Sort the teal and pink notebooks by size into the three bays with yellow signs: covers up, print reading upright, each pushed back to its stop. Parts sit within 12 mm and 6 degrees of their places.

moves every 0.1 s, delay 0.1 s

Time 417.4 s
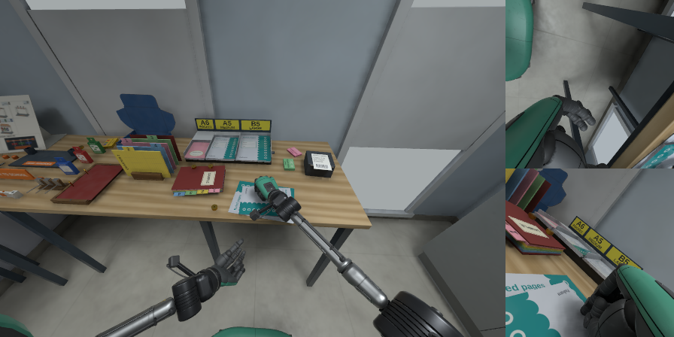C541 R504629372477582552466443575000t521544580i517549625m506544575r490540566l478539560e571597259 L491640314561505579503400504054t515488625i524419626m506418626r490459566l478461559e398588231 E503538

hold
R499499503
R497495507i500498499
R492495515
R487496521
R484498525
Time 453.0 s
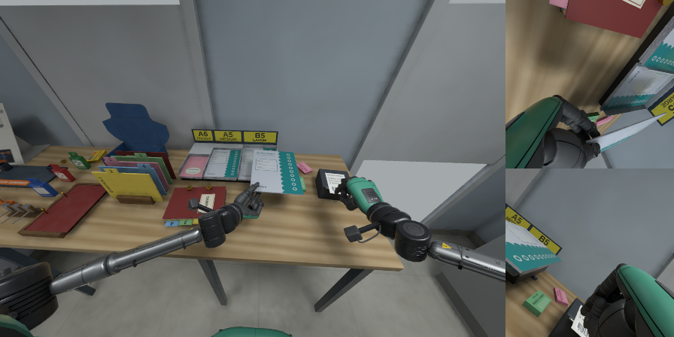C541 R568597340491577563490436576000t521544580i517548625m506544575r490540566l478539560e630544233 L504601347554478581488402482000t515460624i523445625m506445624r490458556l478458551e404581265 E503538

B521528500
B514520500
B507510500
hold
hold
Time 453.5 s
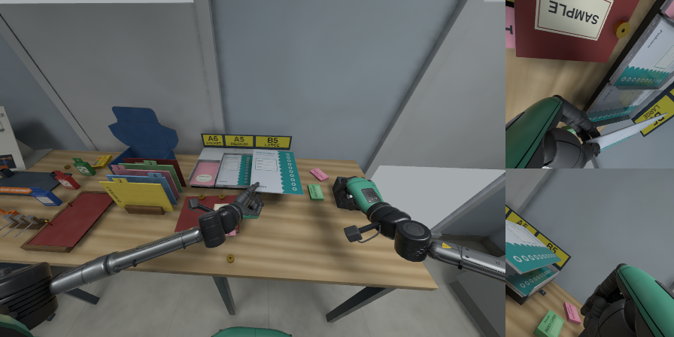C541 R568597340492577563490436576000t521544580i517548625m506544575r490540566l478539560e630544232 L504601347554478581488402482000t515460624i523445625m506445624r490457556l478458551e404581264 E503538

hold
hold
hold
L498500501
hold
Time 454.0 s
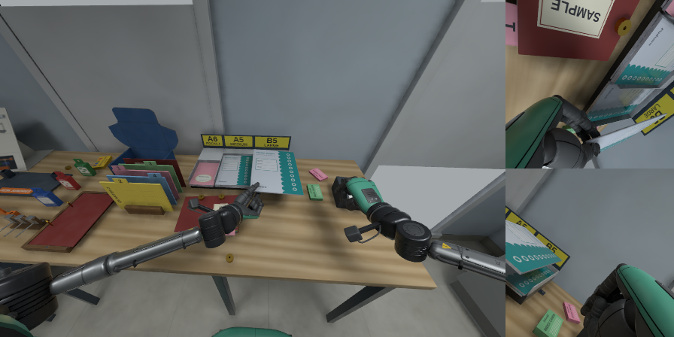C541 R568597340491577563490436576000t521544580i517548625m506544575r490540566l478539560e629544233 L504600347554478581488402481000t515460624i523445625m506445624r490457556l478458551e404581265 E503538

hold
hold
hold
L500500506499499500500
L500500514497499502500
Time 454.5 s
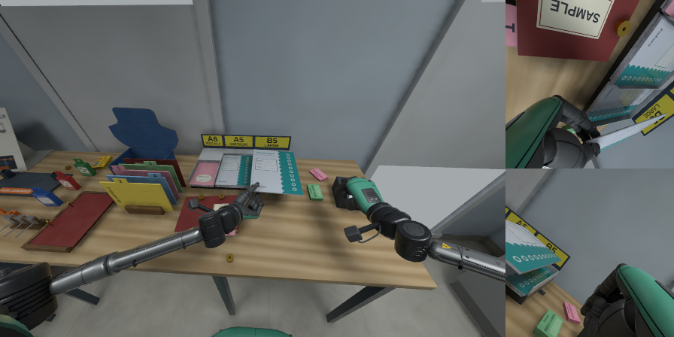C541 R568597340491577563490436576000t521544580i517548625m506544575r490540566l478539560e629544233 L504601347554478581488402481000t515460624i523445625m506445624r490457556l478458551e403581265 E503538

L501499525495498504500
L502499534493497505500
L502502535493497505500
L502506530493498504500
L501511521494500504500
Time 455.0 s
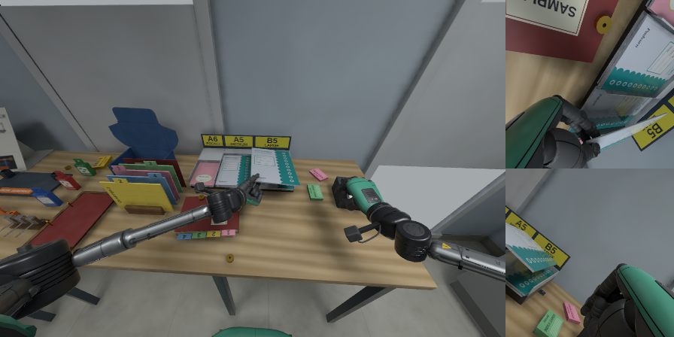C541 R568597340491577563490436576000t521544580i517548625m506544575r490540566l478539560e629544233 L504601361552489585495401490000t515459624i523445625m506445624r490457556l478458551e409577275 E503538

L500512513496501504500
L499509505498503502500
L499503502499505501500
L498500500500506500500
L499499500501507500500
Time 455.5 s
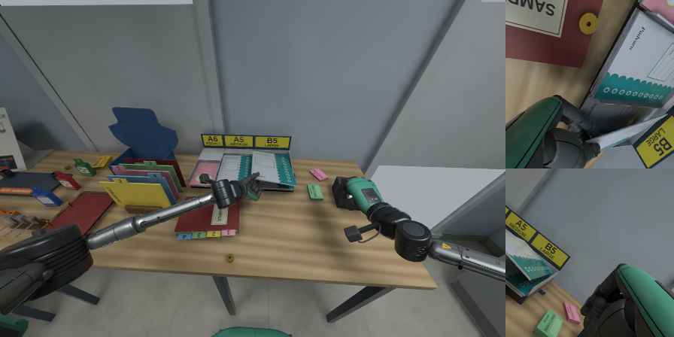C541 R568597340491577563490436576000t521544580i517548625m506544575r490540566l478539560e629544233 L505607367556498583501400498000t515459624i523445625m506444624r490457556l478458551e411574280 E503538

L499499500500507500500
L499500501499506499500
L500505500496503497500t504478491i499510496
L500512499492500495500
L500515500490498494500
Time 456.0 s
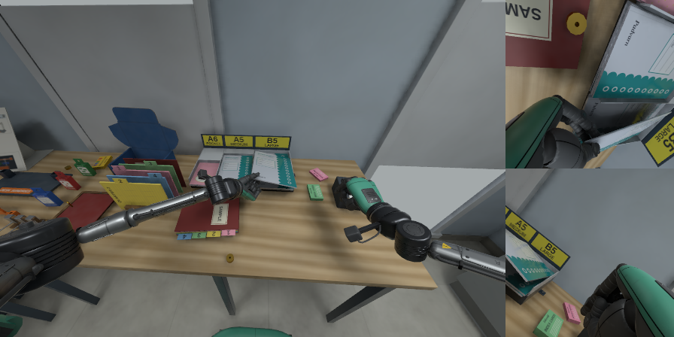C541 R568597340491577563490436576000t521544580i517548625m506544575r490540566l478539560e629544233 L505607367562499578499400500000t515459624i523446625m506444625r490457556l478458551e409571281 E503538

L501515500489497495500
L501515499492495499500
L502513499496493503500
L501513499498492505500
L501512499499492505500
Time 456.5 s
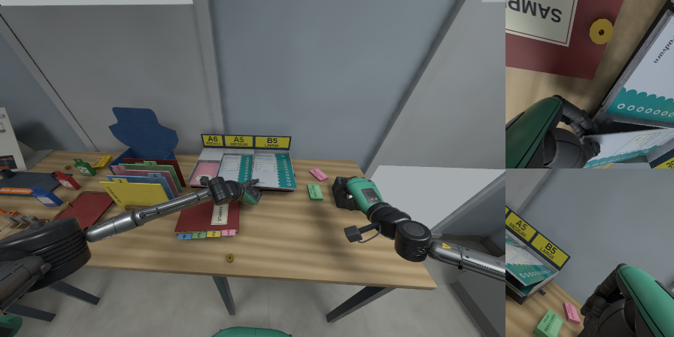C541 R568597340491577563490436576000t521544580i517548625m506544575r490540566l478539560e629544233 L505616367556508582494401514000t515459624i525446625m506444625r490457556l478458551e412572282 E503538

L501512499498492505500
L501511499498492504500
L501509500499494503500
L500506500499495503500
L500503499
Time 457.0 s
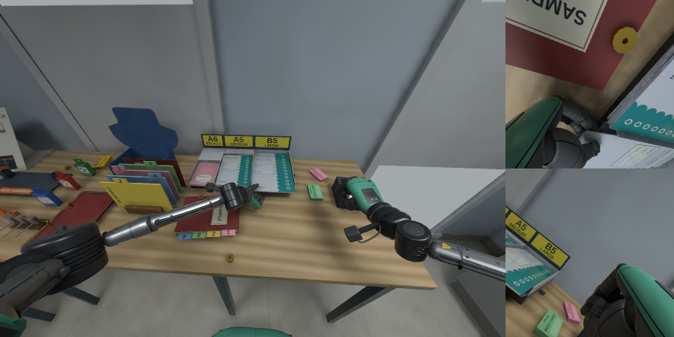C541 R568597340491577563490436576000t521544580i517548625m506544575r490540566l478539560e629544233 L505622367545515588500401517000t515458624i525445625m506444625r490457556l478458551e418576282 E503538

hold
hold
L500499500
Lt503485494i497508497m499507497
L500499500498500502500t501495498i499503499m500502499
L500498501495500504500t500501500i500499500m500499500
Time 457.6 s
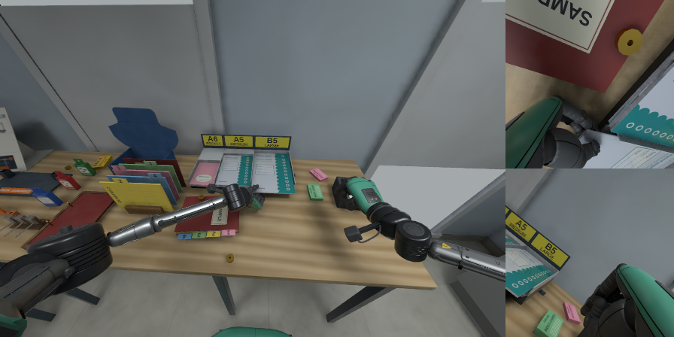C541 R568597340491577563490436576000t521544580i517548625m506544575r490540566l478539560e629544233 L505623367542516589501402518000t515458624i524445626m506444625r490457556l478458551e419577283 E503538

L500498501492501507500t500501500i501499500m500499500
L500497500489501509500t500501500i500498500m500498500
L498497499487499510500t500502500i500497500m500498500
L496497497486497509500t500507500i500494500m500495500r500501501l500501501
L490497493488492506500i499495499m500494499r500501502l501502503
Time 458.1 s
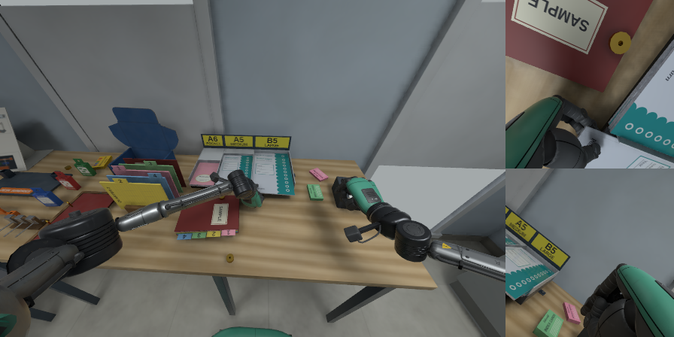C541 R568597340491577563490436576000t521544580i517548625m506544575r490540566l478539560e629544233 L504622367538537585514407534006t515461624i525441626m506440625r490457556l478459551e423573288 E503538

L484497489489488504500t500505500i499496499r500500505l500502505
L482497486489485503500m500498500r500501504l500501503
L482497487490485503500t500501500i499500500m500501500r500501506l500500502
L485498490492488503500i500502500m500502500r500501505l501500502e502502499
L489499493494491502500m500502500r500501504
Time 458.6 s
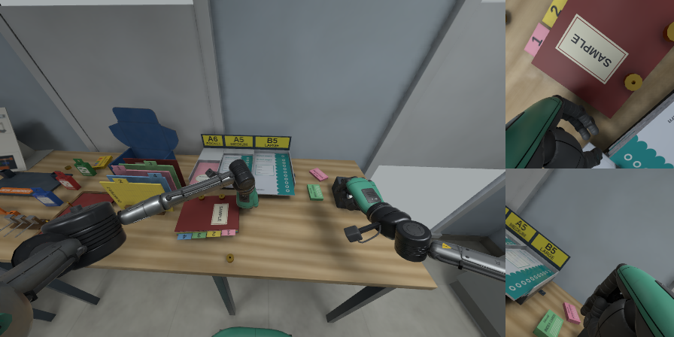C541 R568597340491577563490436576000t521544580i517548625m506544575r490540566l478539560e629544233 L495622361517555581510417554017t515467624i523436625m506435625r490459563l478461556e424571290 E503538

Li500502500m500503500r500500502l500500502
Ll500500502
hold
hold
L503498500498500501500l500500501
L508496499496500501500
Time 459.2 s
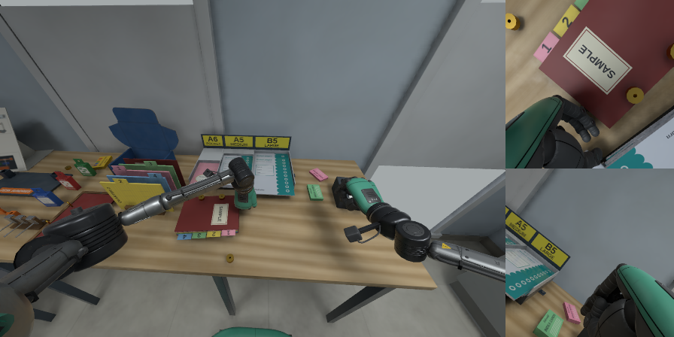C541 R568598340491577563490436576000t521544580i517548625m506544575r490540566l478539560e629544233 L493622360512559580508419558014t515468624i524439625m506438625r490459566l479461559e425571290 E503538

L516493499493500501500
L522492498490500501500
L525491499489500502500
L524494499489500502500
L520499500493500501500
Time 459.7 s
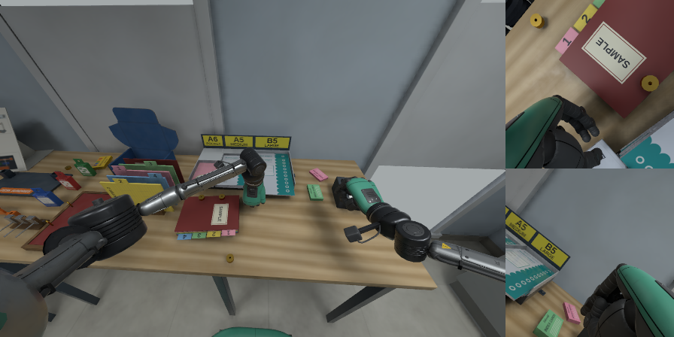C541 R568597340491577563490436576000t521544580i517548625m506544575r490540566l478539560e629544233 L502619359510569571510428569014t515468624i524439625m506438625r490459566l478461560e435569294 E503538

L515506502497500500500
L508506509499500500500
L503502516
L501500521
L501500522
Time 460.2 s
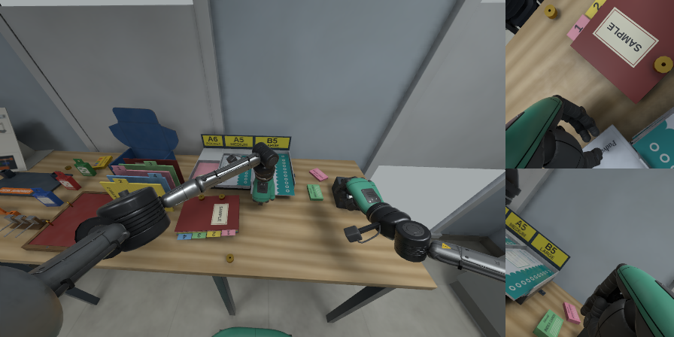C541 R568597340491577563490436576000t521544580i517548625m506544575r490540566l478539560e629544233 L508621363509574566510433574014t515468624i524439625m506438625r490459566l478461560e447565297 E503538

L501499521
L501499520
L501499513i500500501
L500497503
L499482491m500501500
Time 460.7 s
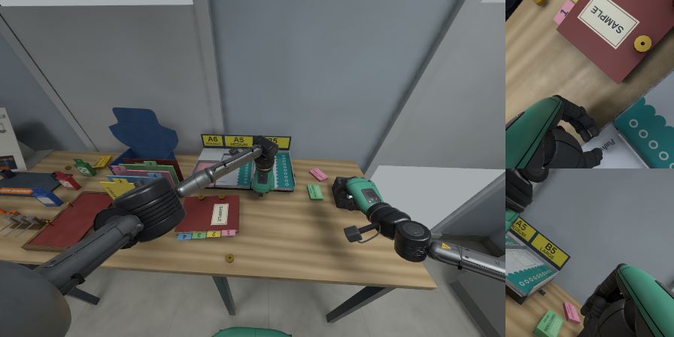C541 R568597340491577563490436576000t521544580i517548625m506544575r490540566l478539560e629544233 L509621371509575566510433574015t515468624i524438625m506437625r490459566l478461560e454562298 E503538

L497468480502500500500
L495466475506500499500
L492474474510501498500
L490483476514502498500
L488489477516502497500
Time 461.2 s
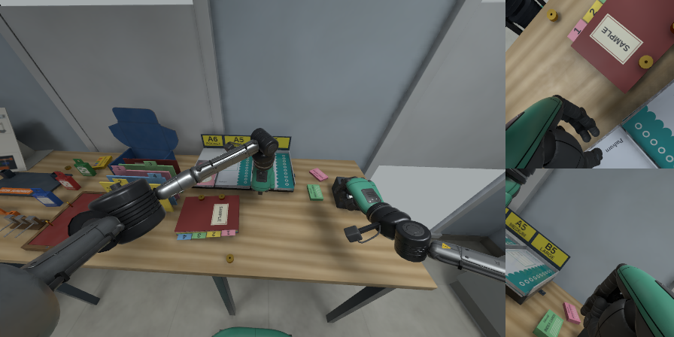C541 R568598340491577563490436576000t521544580i517548625m506544575r490540566l478539560e629544233 L507608363511569572510427568014t515468624i524439626m506438625r490459566l478461560e441564298 E503538

L488493478518502497500
L488493479518502497500
L489492479518502496500
L489492478518502496500
L488493478518502497500
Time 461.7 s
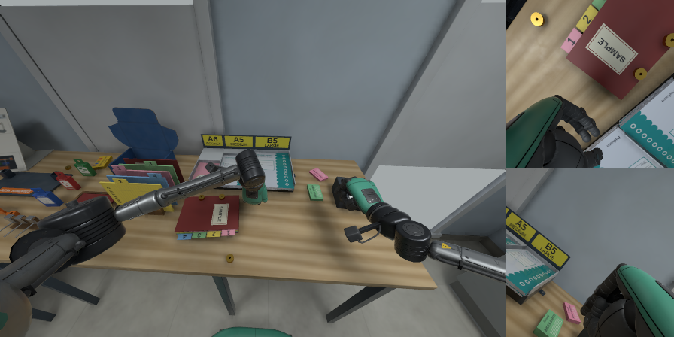C541 R568597340491577563490436576000t521544580i517548625m506544575r490540566l478539560e629544233 L502602352517542589507409542014t515468624i524439626m506438625r490459566l478461560e422568290 E503538

L489493480518502497500
L491494484515501497500
L494496489510501498500
L497498494505501499500
L499499498
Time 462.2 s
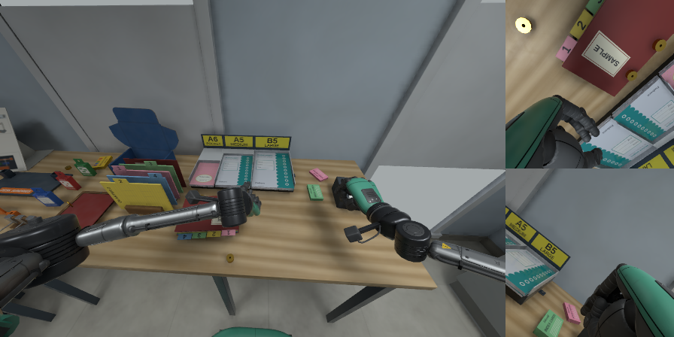C541 R568597340491577563490436576000t521544580i517548625m506544575r490540566l478539560e629544233 L497598343522515596503401514014t515468624i524439626m506438625r490459566l478461560e410570282 E503538

hold
hold
L500498500t500506500i500495499m500495500
L500496499t500511500i500489499m500489500
L500494498t500515500i500484500m500485500
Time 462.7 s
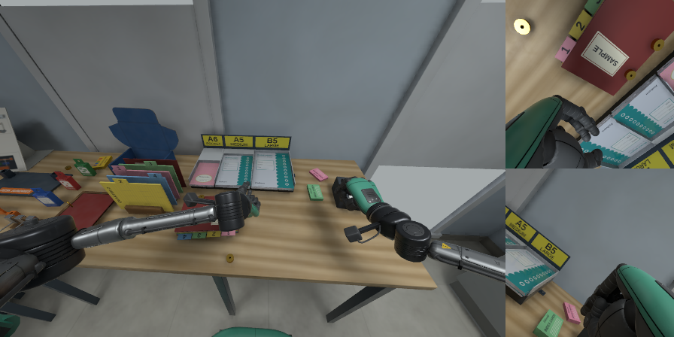C541 R568597340491577563490436576000t521544580i517548625m506544575r490540566l478539560e629544233 L496597343522514596503401514020t515471624i523436625m506436625r490459566l478461560e409570282 E503538

L500492497t500517500i500483500m500483500
L500490497t500518500i500483500m500483500
L500489497t500514500i500487500m500487500
L499489497
L499489497
